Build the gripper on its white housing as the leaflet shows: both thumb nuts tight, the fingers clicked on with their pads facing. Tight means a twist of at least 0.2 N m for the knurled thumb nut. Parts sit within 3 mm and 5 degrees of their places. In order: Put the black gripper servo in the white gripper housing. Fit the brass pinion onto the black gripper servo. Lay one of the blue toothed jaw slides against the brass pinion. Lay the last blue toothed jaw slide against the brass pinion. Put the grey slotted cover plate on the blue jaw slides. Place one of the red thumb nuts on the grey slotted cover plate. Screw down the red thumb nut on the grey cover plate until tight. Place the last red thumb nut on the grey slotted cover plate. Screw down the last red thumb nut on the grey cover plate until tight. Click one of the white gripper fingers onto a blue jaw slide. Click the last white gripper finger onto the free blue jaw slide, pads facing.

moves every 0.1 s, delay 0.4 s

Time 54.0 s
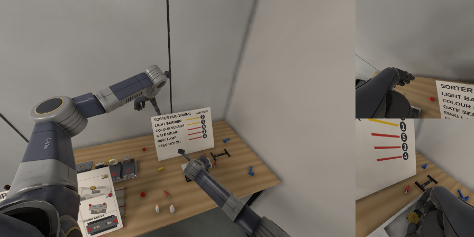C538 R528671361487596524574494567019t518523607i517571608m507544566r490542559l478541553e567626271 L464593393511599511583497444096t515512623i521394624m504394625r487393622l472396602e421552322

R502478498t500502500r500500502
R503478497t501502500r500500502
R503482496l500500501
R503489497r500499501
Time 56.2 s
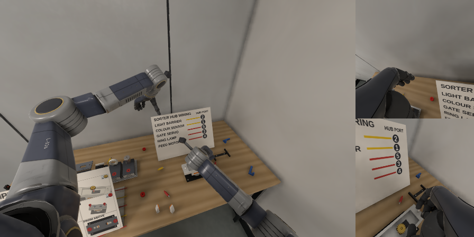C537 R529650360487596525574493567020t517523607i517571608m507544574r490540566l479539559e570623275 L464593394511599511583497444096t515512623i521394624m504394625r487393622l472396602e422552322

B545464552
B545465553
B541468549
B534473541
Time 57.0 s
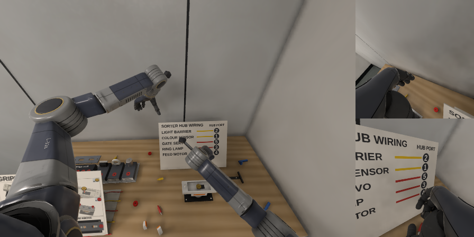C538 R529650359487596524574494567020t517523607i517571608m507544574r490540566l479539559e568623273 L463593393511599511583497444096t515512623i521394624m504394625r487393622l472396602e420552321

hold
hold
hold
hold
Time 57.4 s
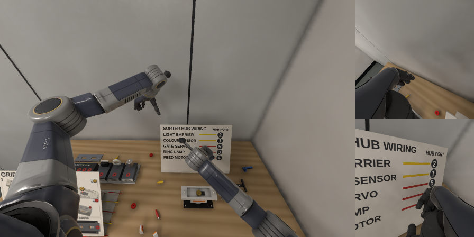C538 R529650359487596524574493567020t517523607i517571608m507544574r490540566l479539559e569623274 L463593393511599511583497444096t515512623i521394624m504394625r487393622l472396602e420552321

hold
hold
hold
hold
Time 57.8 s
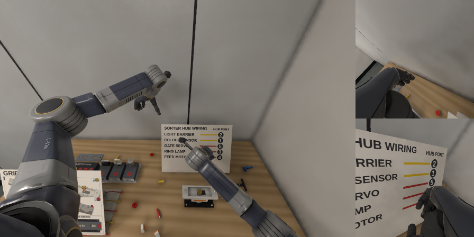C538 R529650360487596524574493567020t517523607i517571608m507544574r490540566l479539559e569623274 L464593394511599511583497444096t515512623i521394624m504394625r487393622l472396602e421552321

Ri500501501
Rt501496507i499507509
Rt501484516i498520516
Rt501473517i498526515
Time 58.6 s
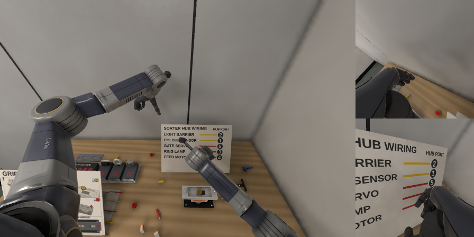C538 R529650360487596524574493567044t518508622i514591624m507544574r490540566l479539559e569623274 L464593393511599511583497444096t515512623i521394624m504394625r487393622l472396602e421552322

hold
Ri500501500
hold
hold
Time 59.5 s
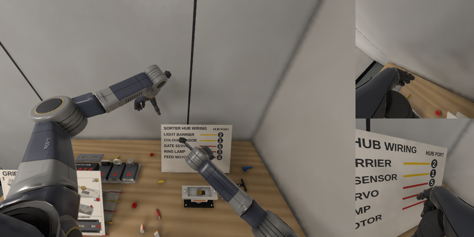C538 R531650360487596525576494565070t515488623i515603624m507544574r490540566l479539559e570623273 L464593393511599511583497444096t515512623i521394624m504394625r487393622l472396602e421552322

R555513497501513502500t500511500i500488500e513505483
R555513496501513502500t500511500i500488500e510505483
R555513496502513502500t500510500i500488500e508505485
R555514497502513502500t500510500i500495500e508503488
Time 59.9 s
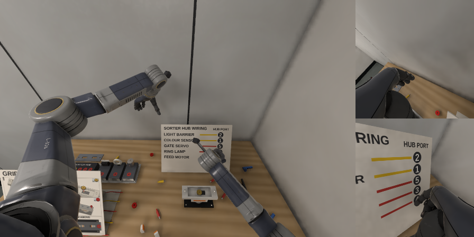C538 R550655359488595528585495553045t515503625i515582625m507544574r490540566l479539559e574627265 L464593393511599511583497444096t515512623i521394624m504394625r487393622l472396602e421552322

R555514497502513502500t500509500i500495500e507501491
R554515497502512502500t500510500e506500493
R552517497502512502500t500501499i500496499e507499496
R545517497502511501500t500505498i500492498m500500499r500500498l500500499
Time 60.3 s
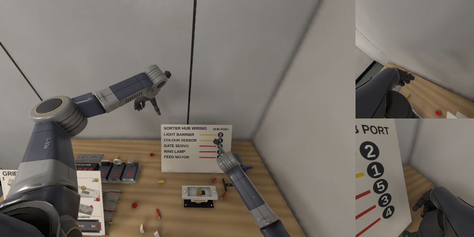C538 R575661358491594532594498535026t515516625i515569626m507544574r490540566l479539559e578629258 L464593393511599511583497444096t515512623i521394624m504394625r487393622l472396602e421552322

R537516497501509501500t500502500i499500500m500500501r501500500l500500501
R526516497501506501500t500505500i500497500m499500500r500500499l500501500
R516514498501504500500t500508499i501495499m500500497r500501498l500501498
R507508498t500502500i500502500m500500501r499500501l501500500
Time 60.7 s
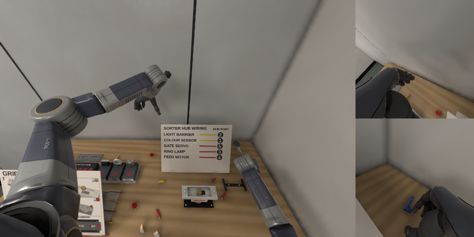C538 R598669358494593536598500518017t515522624i515564625m507543574r490540566l479539559e581629255 L464593393511599511583497444096t515512623i521394624m504394625r487393622l472396602e421552322

Rm500500501l500499501
R500500499t500498501r500500502
hold
R499500500
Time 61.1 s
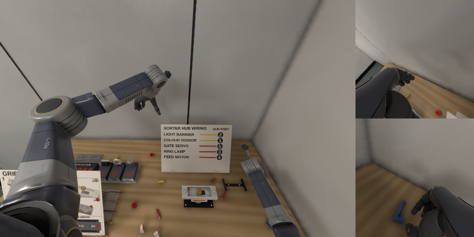C538 R606675357495593537599501511008t515530623i516560624m506543572r490541564l479540558e581629255 L464593393511599511583497444096t515512623i521394624m504394625r487393622l472396602e421552322

R499503505
R499508509500500499500
R499512509
R499514507
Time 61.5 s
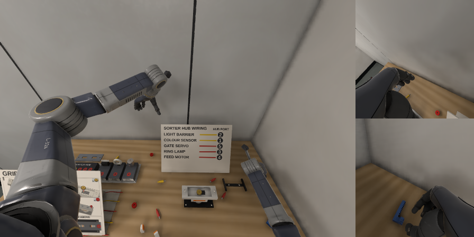C538 R606675357496593537599500511012t515527624i515566625m506543574r490540566l478539560e581629256 L464593393511599511583497444096t515512623i521394624m504394625r487393622l472396602e421552322

R499513505
R499511502
R500506500
hold
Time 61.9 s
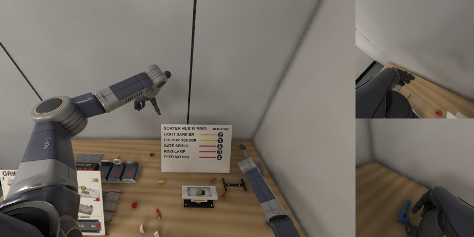C538 R606680362496593537599499511012t515527624i515566625m506543574r490541566l478539560e581627260 L464593393511599511583497444096t515512623i521394624m504394625r487393622l472396602e421552322

hold
Rt500505500i500497500
hold
Rt500505500i500496500
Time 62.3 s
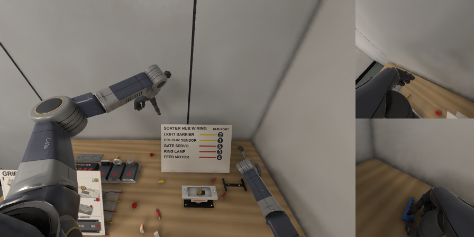C538 R605684363496593537599499511012t515527624i515566625m506543574r490541566l478539560e581626262 L464593393511599511583497444096t515512623i521394624m504394625r487393622l472396602e421552322

Rt500504500i500496500
Rt499504500i500496500
Rt499504500i500496500
Rt500504500i501496500
Rt500505500i500496500
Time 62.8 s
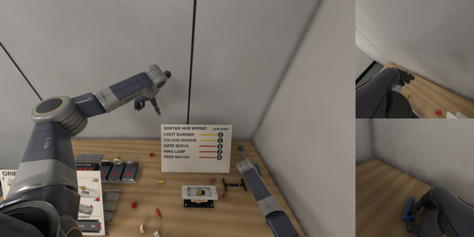C538 R605684363496593537599499511005t515533624i515562625m506543574r490541566l478539560e581626262 L464593393511599511583497444096t515512623i521394624m504394625r487393622l472396602e421552322

Rt500502499i500498499
Rt501506498i501494498m500500499r500500498l501501498
Rt501510496i502490496m500500497r500500497
Rt502511496l501501497
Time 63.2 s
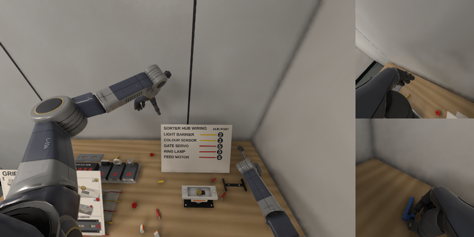C538 R605684363496593537599499511000t515536625i516559626m506543574r490541566l478539560e581626262 L464593393511599511583497444096t515512623i521394624m504394625r487393622l472396602e421552322

Rt501511496i501489496m500500497r500500497
Rm500500497r500500497l500500498
Rm500500497r500500497l500500498
Ri502490497m500500497r500500497l500500498
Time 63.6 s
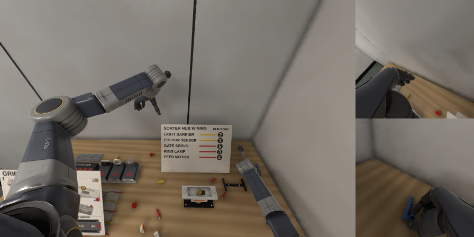C538 R605684363496593537599499511000t515537624i516558625m506544572r490541564l479540558e581626262 L464593393511599511583497444096t515512623i521394624m504394625r487393622l472396602e421552322

hold
R500497499m500500497r500501497l500501498
R500488499
R500476498
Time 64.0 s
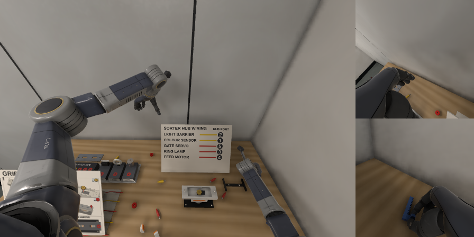C538 R605684363496593537599499511000t515538624i516558625m506544568r490540560l479540555e581626262 L464593393511599511583497444096t515512623i521394624m504394625r487393622l472396602e421552322

R500467498t502510497i501489496m500500497r499501498l500501498e507496500
R500463498e508495502
R500467499e506496503
R500476499m500501499r500501499e504496504
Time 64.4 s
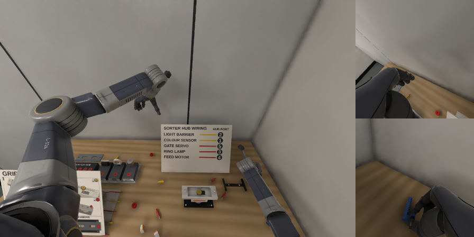C538 R605678363496593537599499511000t515538624i516558625m506544566r490541558l478541553e581626261 L464593393511599511583497444096t515512623i521394624m504394625r487393622l472396602e421552322

R500487499
hold
hold
hold
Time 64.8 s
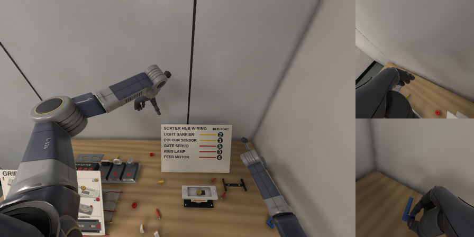C538 R605665362496593537599499511000t515537624i516557625m506544563r490542556l478542551e584625261 L464593393511599511583497444096t515512623i521394624m504394625r487393622l472396602e421552322

B497503496
B490510486
B480521473
B471531461
R495495496501500499500 B465538453
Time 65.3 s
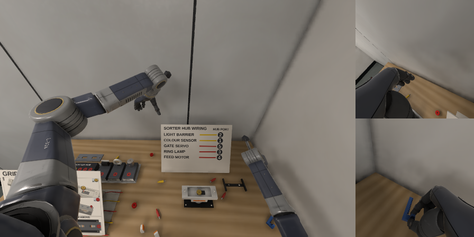C538 R605664362496593537599500511000t515537624i516557625m507545563r490543556l478542551e584625260 L464593393511599511583497444096t515512623i521394624m504394625r487393622l472396602e420552321

B463542449
B464541450
B468535455
B475527465
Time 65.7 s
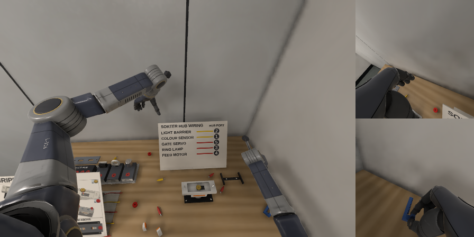C538 R604664362496593537599500511000t515537624i516557625m507545563r490543556l478542551e580625256 L463593392511599511583497444096t515512623i521394624m504394625r487393622l472396602e417552320

B485517477
B495507491
hold
hold
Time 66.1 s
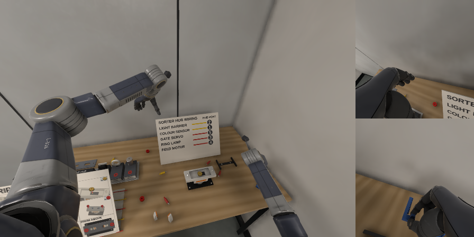C537 R606663363497593538599499511000t515537624i516557625m507545563r490543556l478542551e585625261 L464593394511599511583497444096t515512623i521394624m504394625r487393622l472396602e422553323

hold
hold
hold
hold
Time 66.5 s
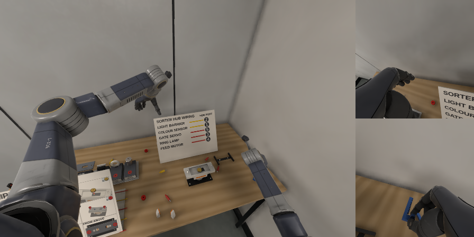C538 R606664363497593537599499511000t515537624i516557625m507545563r490543556l478542551e584625261 L464594394511599511583497444096t515512623i521394624m504394625r487393622l472396602e421553322

hold
hold
hold
R493492498
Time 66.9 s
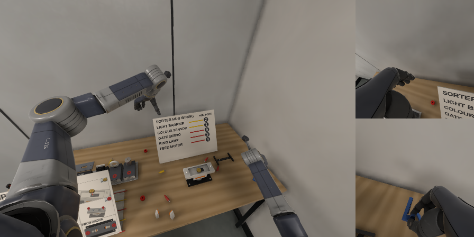C537 R606664362497593537599499511000t515537624i516557625m507545563r490543556l478542551e584625261 L464593393511599511583497444096t515512623i521394624m504394625r487393622l472396602e421552322

R484484496499500500500
R470483495498499500500
R458486494497498499500
R451490493497498499500
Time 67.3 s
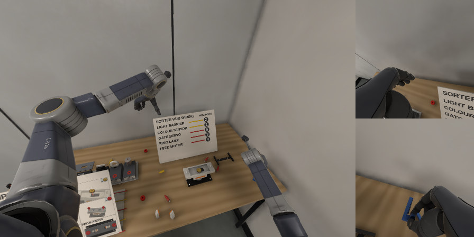C538 R605664362497593537599499511000t515537624i516557625m507545563r490543556l478542551e584625261 L464593393511599511583497444096t515512623i521394624m504394625r487393622l472396602e420552321

R448492493497499500500e489498513
R446494493496499500500
R446495493496498499500
R446496493496498500500
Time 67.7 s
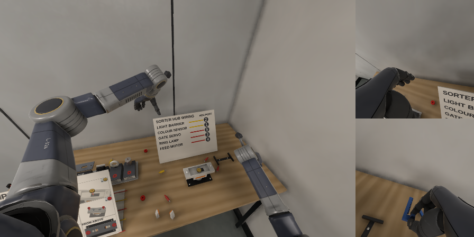C538 R590657361497594534599499513000t515537624i516557625m507545563r490543556l478542551e580626264 L464593393511599511583497444096t515512623i521394624m504394625r487393622l472396602e421552322

R446497493497498500500
R446498493497498500500e479492519
R446499492496498500500e478490520
R447501492496498499500e474490519
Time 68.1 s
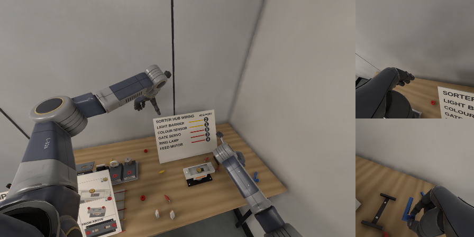C538 R566655358497596529599499515000t515537624i516557625m507545563r490543556l478542551e573625270 L464593393511599511583497444096t515512623i521394624m504394625r487393622l472396602e421552322

R449504493497498499500e471491517
R456506494497499500500
R465509495
R477513496499499501500
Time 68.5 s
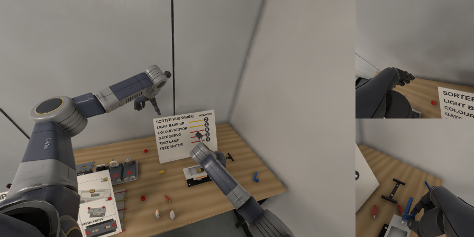C538 R542654355497597524598499518000t515537624i516557625m507545563r490543556l478542551e562621278 L464593393511599511583497444096t515512623i521394624m504394625r487393622l472396602e421552322

R489514497
R498509498
R501502499500500500500
hold
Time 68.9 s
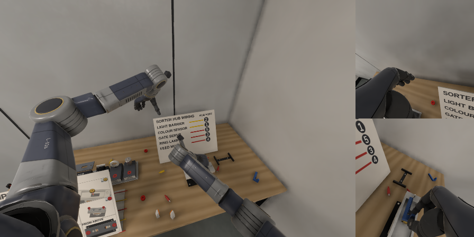C538 R524658352497598520598498519000t515537624i516557625m507545563r490543556l478542551e553619281 L464593393511599511583497444096t515512623i521394624m504394625r487393622l472396602e421552322

hold
R500502498501500499500
R500505498501500497500
R500506498501500498500
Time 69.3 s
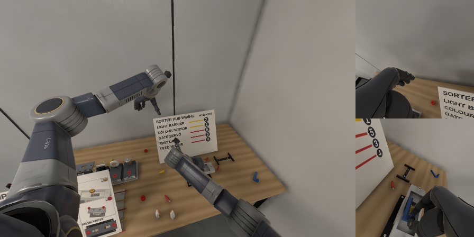C538 R522661352497598520598499520000t515537624i516557625m507545563r490543556l478542551e551619281 L464593393511599511583497444096t515512623i521394624m504394625r487393622l472396602e421552322

R500504499
R501503499
R501502500
R501500501500499500500
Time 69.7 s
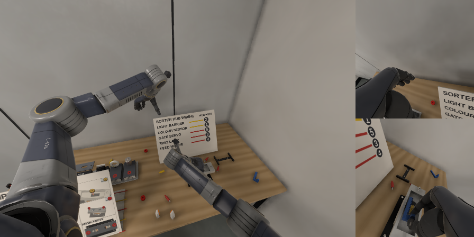C538 R522663352500598521598496520000t515537624i516557625m507545563r490543556l478542551e551619281 L464593393511599511583497444096t515512623i521394624m504394625r487393622l472396602e421552322

R500499502501497500500
R500501500503498501500
R500503497505499502500
R502503496508500502500
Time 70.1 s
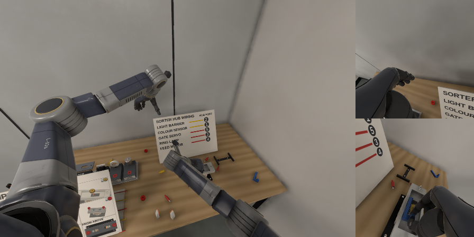C538 R522665352500598521598496520000t515537624i516557625m507545563r490543556l478542551e550619281 L464593393511599511583497444096t515512623i521394624m504394625r487393622l472396602e421552322

R503504497509500503500
R503504497509501503500
R501504496508501502500
R500503496506501501500
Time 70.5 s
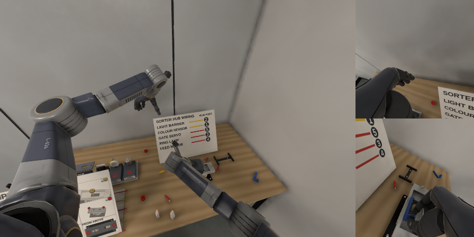C538 R522665353498596527597496522000t515537624i516557625m507545563r490543556l478542551e553622278 L464593393511599511583497444096t515512623i521394624m504394625r487393622l472396602e421552322

R500501496503502501500
R500501497
hold
hold
